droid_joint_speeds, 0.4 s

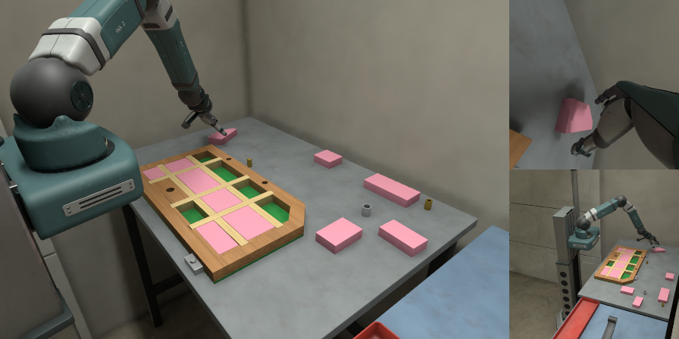R joints -34 59 92 -21 -51, 627 362 53, 57 -18 -80, 30 95 0, 61, tips 15 -5 124, 15 99 125, 6 44 74. Torso joints 745. Base. Camera -65 -625 524, 58 66 -48, 74 -67 -5

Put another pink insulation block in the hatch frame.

[0.00, 0.02, -0.02, 0.00, 0.00, 0.37, 0.000, 0.000, 0.000, 0.000, 0.000, 0.000, 0.000, 0.000, 0.000, 0.000, 0.000, 0.000, 0.000]
